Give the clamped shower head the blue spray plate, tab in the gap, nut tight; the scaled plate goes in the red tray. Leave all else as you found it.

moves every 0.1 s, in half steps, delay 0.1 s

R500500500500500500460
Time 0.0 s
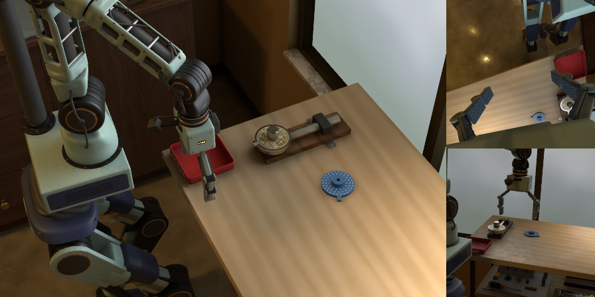C547 R475809522499600500465500594138e404704560

R503502506500508500460
R510504517500522500460
R524508537500546500460
R540512557500572500460
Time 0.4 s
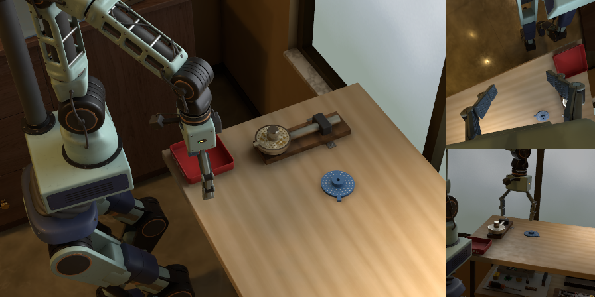C547 R477810524499600500477500597115e405704560

R550516570500590500460
R556518579502604498460
R555520583502608498467
R555518585502610498500
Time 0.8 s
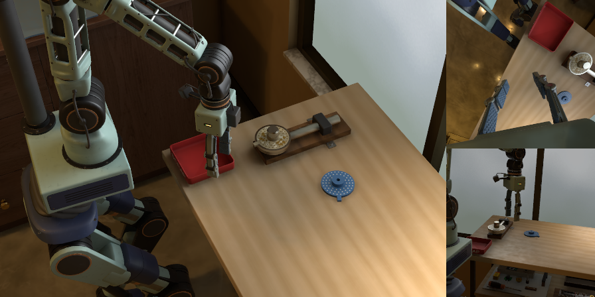C547 R488813540499600500545500589057e411704562

R557518583502608498500
R557518581502610498500
R557518583502610498500
R557518583502610498500
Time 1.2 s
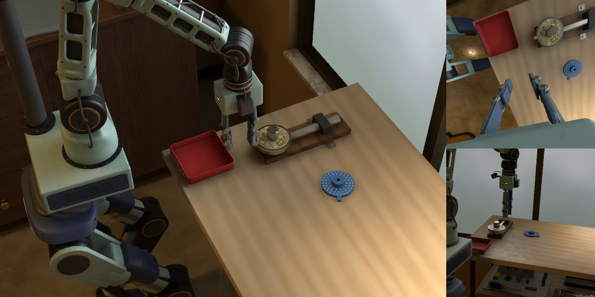C547 R500817558500600500596500529046e421705566

R555518581502608498500
R557520583502610500500
R557520583502610500500
R557518581500608498500
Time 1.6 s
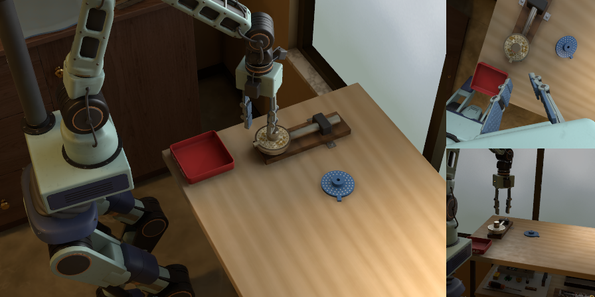C547 R512822576499600500587501451046e433708573

R549518568500592498500
R536522554502572498500
R523530531502546498500
R509536513500520498500
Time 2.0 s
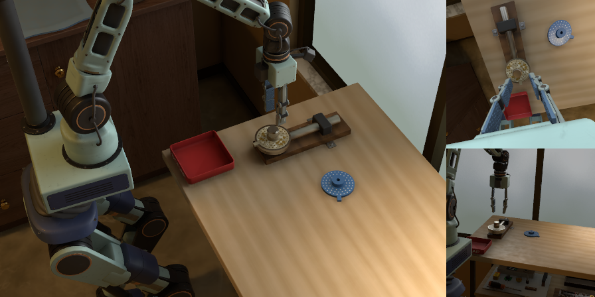C547 R521826590500600500542500409046e444714583

R502530502
R500520500
R500510498
hold
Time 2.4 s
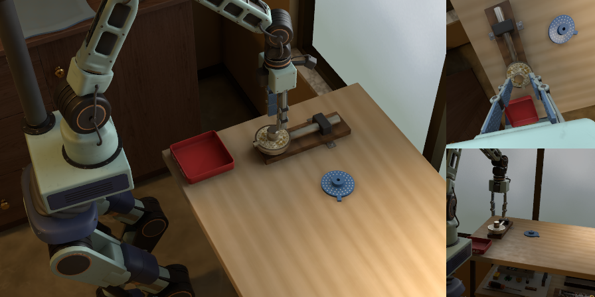C547 R522832591500600500538500407046e447716586

R498502500
hold
R500500500
hold
hold
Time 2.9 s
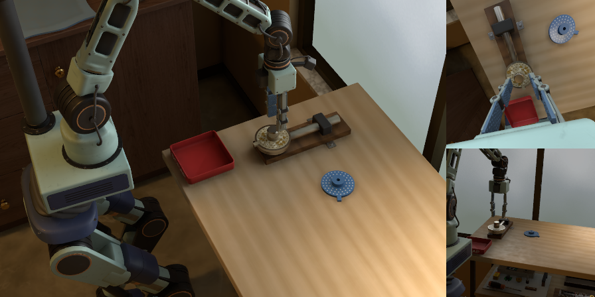C547 R522832591500600500538500408046e447716586

R496508502500508500500
R490522503500522500500
R489534505500526500500
R492540503500520500500e511514525
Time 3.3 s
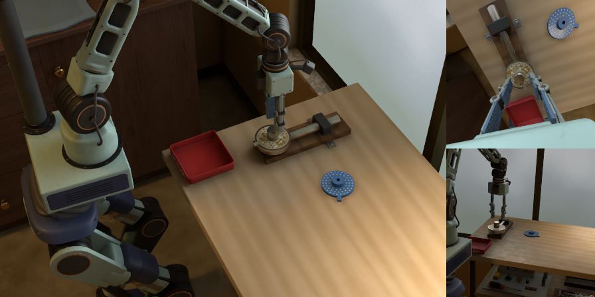C547 R521836591500600500529500404046e447716586

R494536501500512500500e509514527
R496522502500506500500e506510521
R498510500e503504510
R500504500e502502504
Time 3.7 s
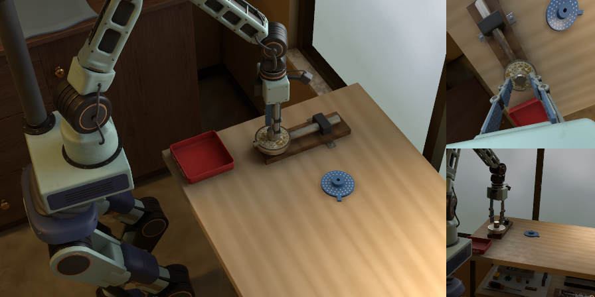C547 R520842592500600500521500402046e449719591

hold
R500498500500500500475
R500500500
hold
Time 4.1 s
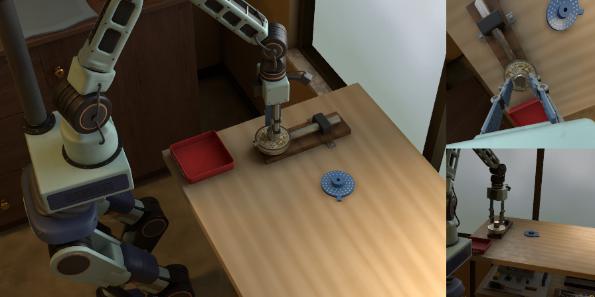C547 R520842592500600500521500402039e449719592

hold
hold
hold
hold
R500500500500500500490
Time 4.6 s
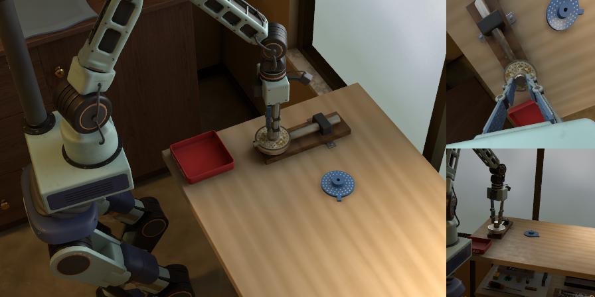C547 R520842592500600500521500402028e449719592

hold
hold
hold
hold
R500500500500478500500
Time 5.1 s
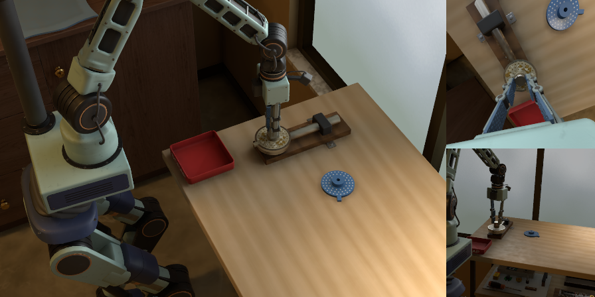C547 R520842592500600500521500402028e449719592

R500500500500452500500
R500500500500420500500
R500500500500396500500
R500500502498384500500
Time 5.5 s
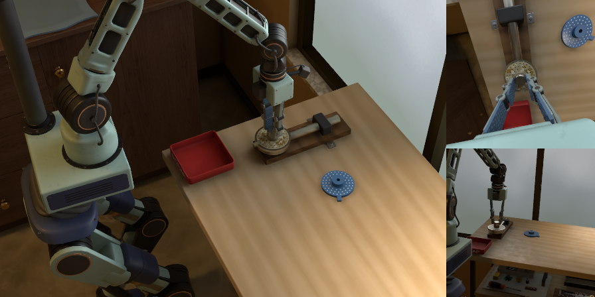C547 R520842591500600500560500420028e450718589

R500500502498382500500
R500502502500382500500
R500502504500380500500
R500502504500380500500
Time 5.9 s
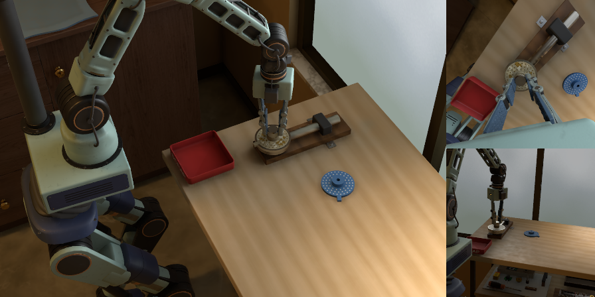C547 R520842591500600500600500496028e451718583

R498502504500382500500
R498502504500384500500
R498502504500382502500
R498502504500382502500
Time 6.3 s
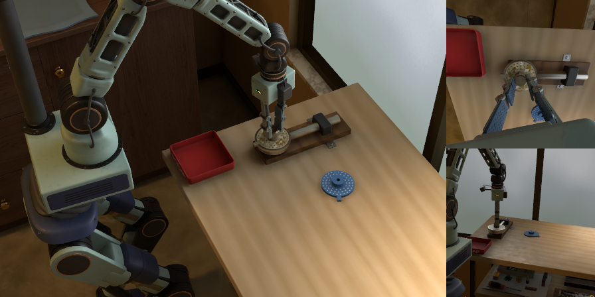C547 R520842591501600500567500574028e452717578

R498502504500382502500
R496502504500380502500
R496502504498382502500
R496502504498382500500
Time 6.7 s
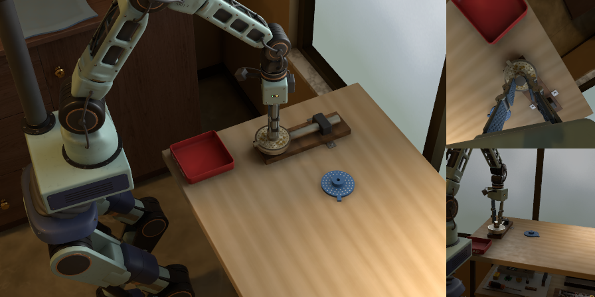C547 R520842591500600500485500599028e453717572

R496502504498382500500e510504469
R496502504498382500500
R496502502498382502500
R498502502500380502500
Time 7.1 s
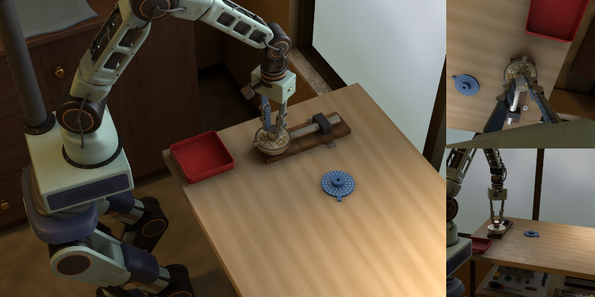C547 R520842591500600500415500552028e455718566

R498502502500380500500
R498502502500382500500
R498502502500384500500
R498502504500382500500
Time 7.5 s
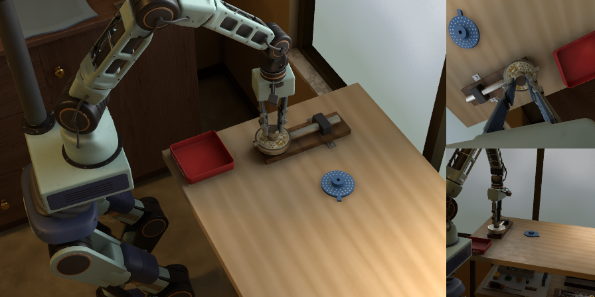C547 R520842591500600500405500467028e457719559

R498502504500380500500
R500504504500380500500
R500504504500382502500
R499504506500384502500
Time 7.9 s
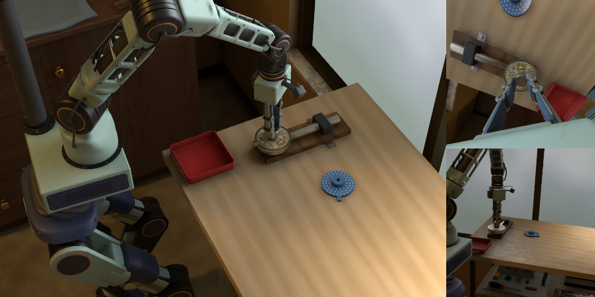C547 R520842591500600500465500406028e458722552

R499504506500384500500
R499504506500406500500e514522463
R499504508502436500500
R499504508502468500500
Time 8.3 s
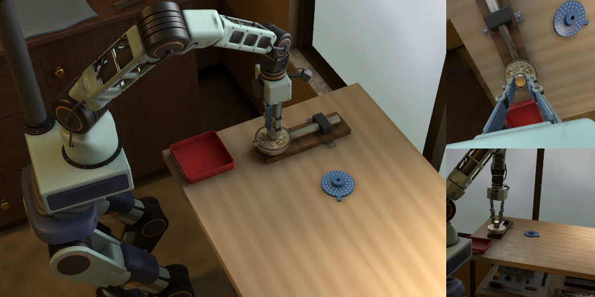C547 R520842591500600499538499408028e461726544

R499504508502488500500
hold
hold
R500500502500500500500
hold
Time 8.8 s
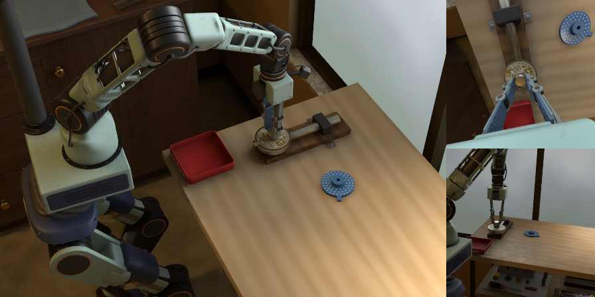C547 R520842591500600499547499412028e462727542

hold
R500500502
R500500500500500500500
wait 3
R500502504500510500513
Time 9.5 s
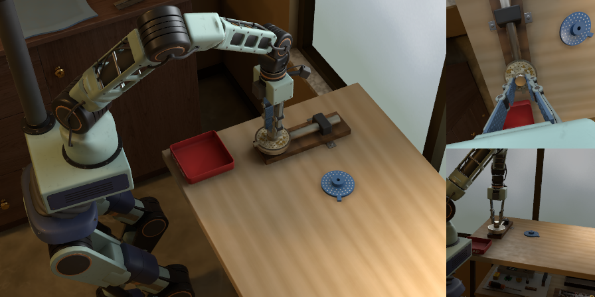C547 R520842591500600499548499412028e462727542

R499502506502526500500
R499502506502560500500
R500502502500594500500
R500500500500610500500
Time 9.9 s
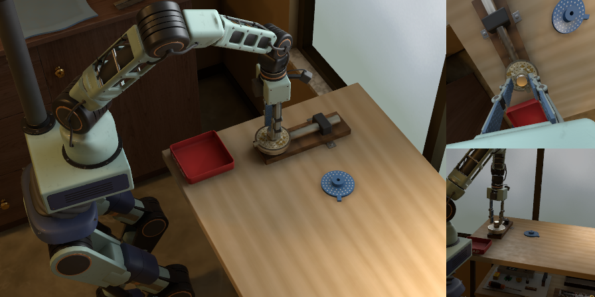C547 R520842591500600500518500402041e461726545

R500500498500614500500
R500500498500614500500
R500500498500614500500
R502498498500612500500
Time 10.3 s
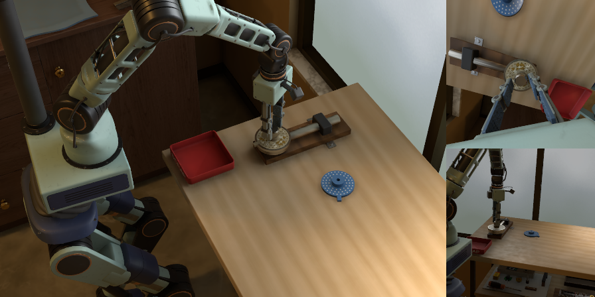C547 R520842592500600500439500421041e459722553

R500500498500616500500
R500500500500614500500
R500500500502614500500
R500500498502612500500
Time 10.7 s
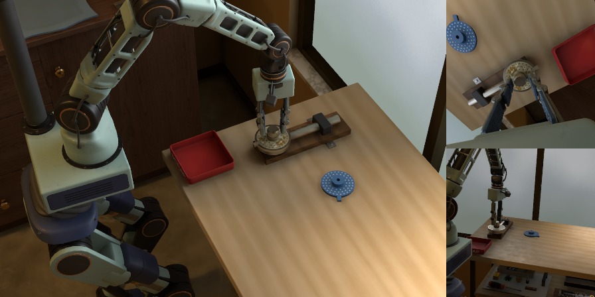C547 R520842591500600500400500495041e457719560

R500500498500612500500
R500500500500614500500
R502500500500614500500
R500500498500614500500e496498520
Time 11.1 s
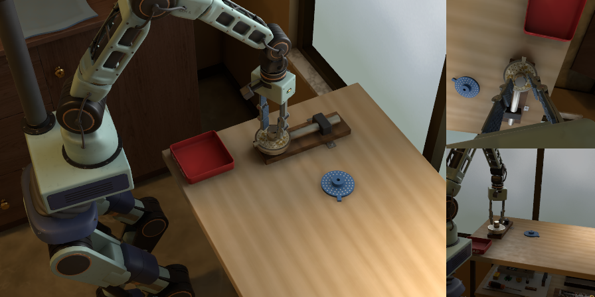C547 R520842591500600500430500572041e455718566

R500500498500612500500
R500500498502612500500
R500500502502614500500
R500500500500614500500
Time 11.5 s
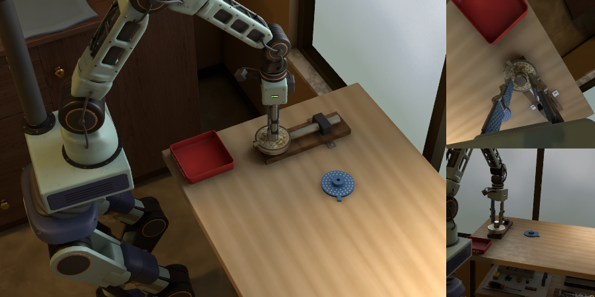C547 R520842591500600500508500600041e454717571

R500500500500614500500
R500500500502614500500
R498500500502614500500
R498500500500614500500
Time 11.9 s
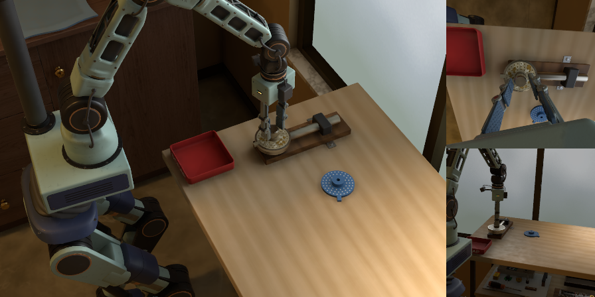C547 R520842591500600500580500560041e452717577

R500500502500614500500
R500500500500614500500
R500500500502614500500
R500500500502614500500
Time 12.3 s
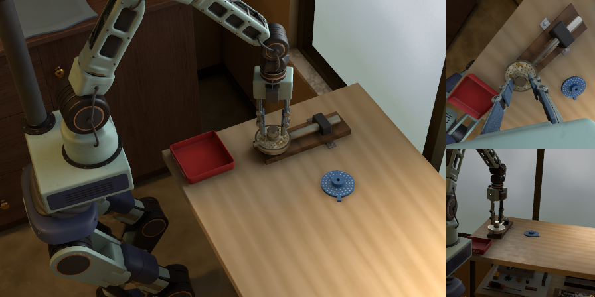C547 R520842591500600500598500480041e451718583

R500500500500612500500
R500500500500614500500e495504524
R500500500500608500483
R500500498500580500500
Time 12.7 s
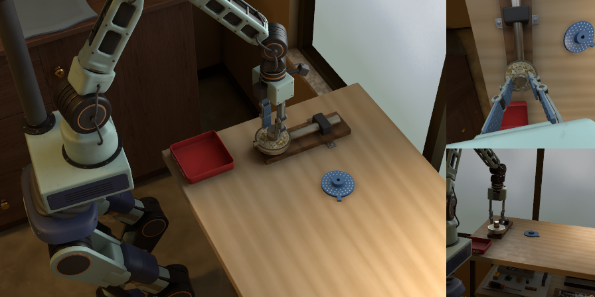C547 R520842592500600500550500414041e450718589

R500500502500548500500
R500500500500522500500
R500500500
hold
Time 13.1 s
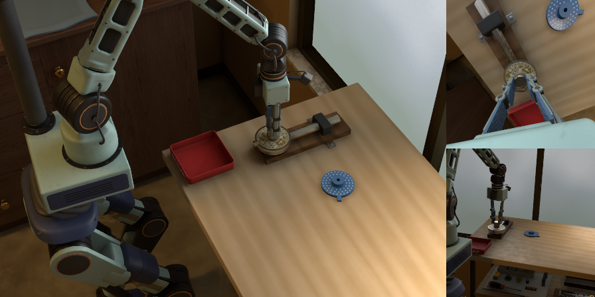C547 R520842592500600500520500402028e449719592

hold
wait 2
R500500500500478500500
R500500500500450500500
R500500500500422500500
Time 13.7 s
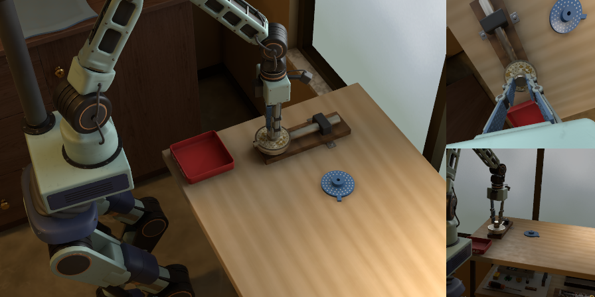C547 R520842592500600500532500405028e449719591

R500500500500402500500
R500500500500390500500
R500500500498388500500
R500500500498386500500
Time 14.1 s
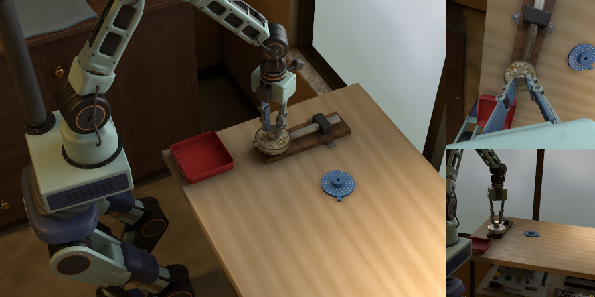C547 R520842591500600500587500451028e450718586

R500500500500388500500
R500500500500388500500
R500500500500390500500
R500500500500388500500
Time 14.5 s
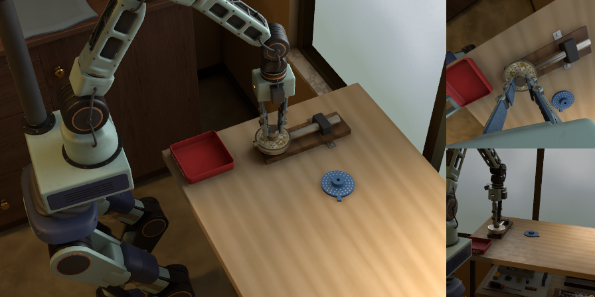C547 R520842591500600500595500532028e451717581

R500500500500388500500
R500500500498388500500
R500500500498388500500
R500500500500388500500
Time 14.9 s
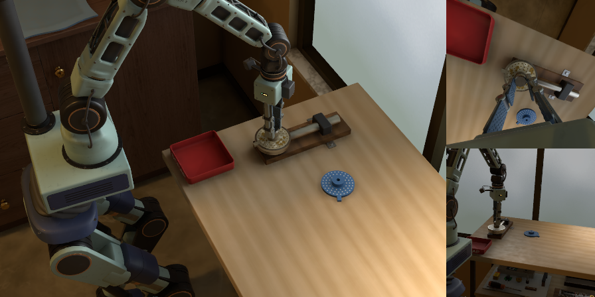C547 R520842591500600500540500592028e452717576

R500500500500388502500
R500500500498388500500e510504469
R500500500498388500500
R500500498500388500500
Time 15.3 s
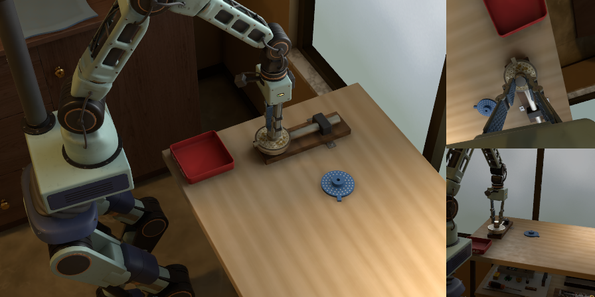C547 R520842591500600500459500591028e454718570

R500500498500386500500
R500500498500388500500
R500500498498388500500
R500500498498388500500
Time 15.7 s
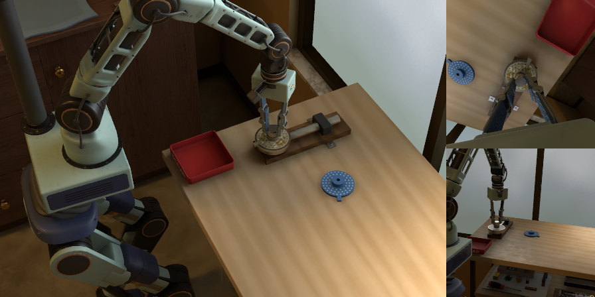C547 R520842591500600500405500530028e455718563

R500500498500388500500
R500500498500388500500
R500500498500388500500
R500500498500388500500
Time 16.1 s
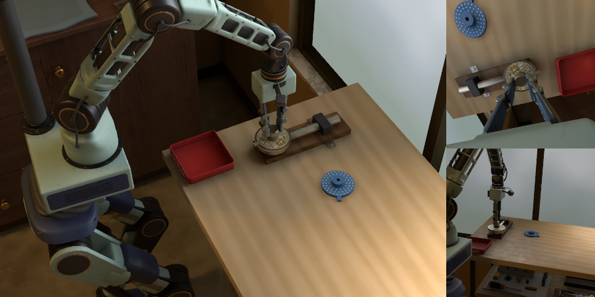C547 R520842591500600500414500449028e457720557

R500500498500388498500
R500500498500388498500
R500500498500388500500
R500500500500388500500
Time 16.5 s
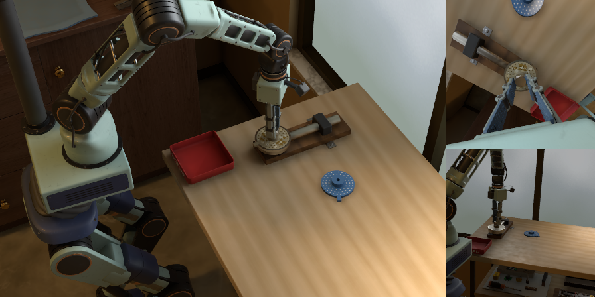C547 R520842591500600500479500402028e459722550

R500500500500390500500e513522459
R500500500500412500500
R500500500500438500500e512520467
R500500500500468500500
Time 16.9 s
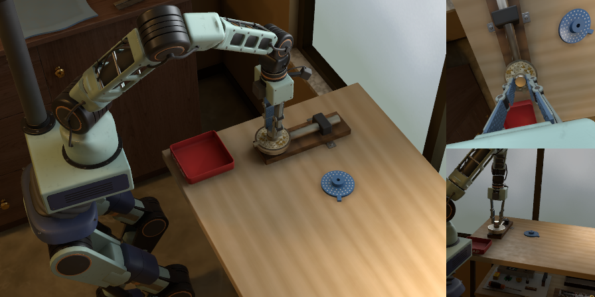C547 R520842591500600500549500413028e462727543

hold
R500500500500498500500
hold
hold
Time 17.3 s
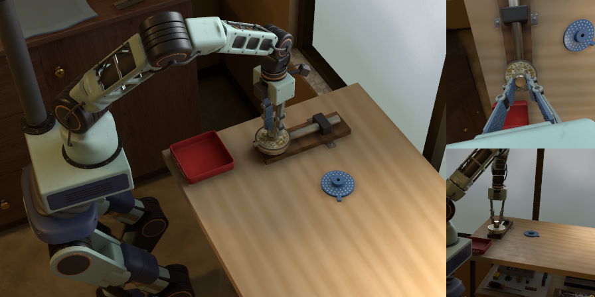C547 R520842591500600500557500418028e463728540

R500500500500508500513
R500500500500522500500
R500500500500560500500
R500500500500596500500
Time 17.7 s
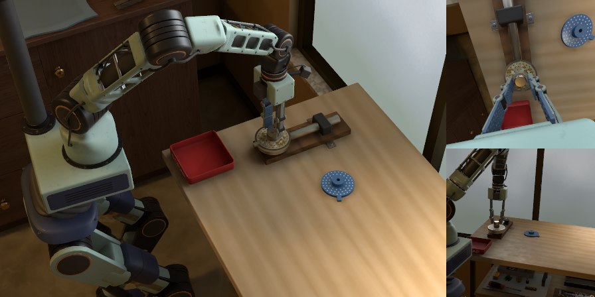C547 R520842591500600500546500411042e462728541

R500500502500614500500
R500500500500618500500
R500500500500618500500
R500500500500616500500
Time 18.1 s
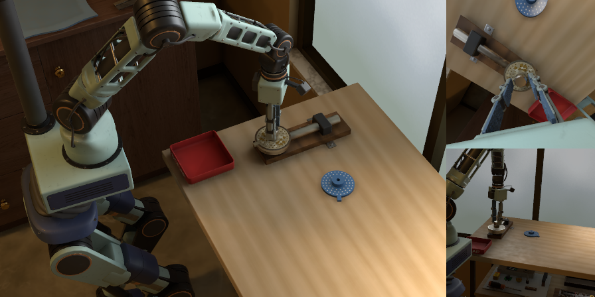C547 R520842591500600500455500411041e459722551

R500500500500618500500
R500498500500618500500e491490529
R500500500500618500500
R500500500500616500500
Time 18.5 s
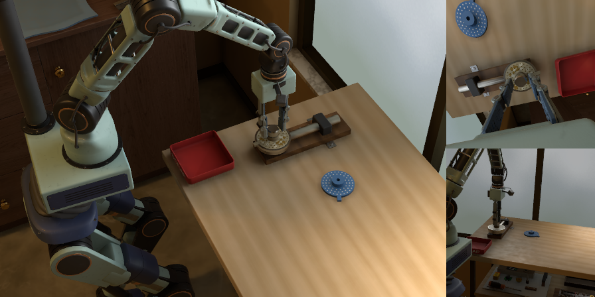C547 R520842591500600500406500467041e457720556

R500500502500618500500
R500500500502616500500
R500500500502618500500
R500500500500618500500
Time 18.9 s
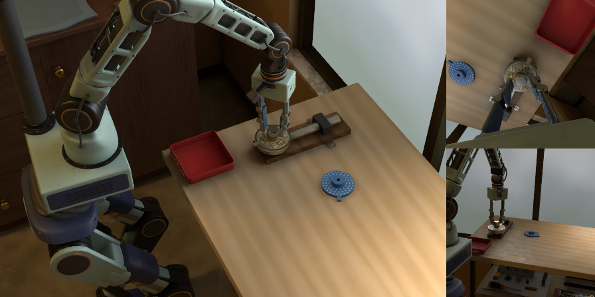C547 R520842591500600500414500552041e455718563

R500500500500616500500
R500498500500616500500
R500500500500616500500
R500500500500618500500
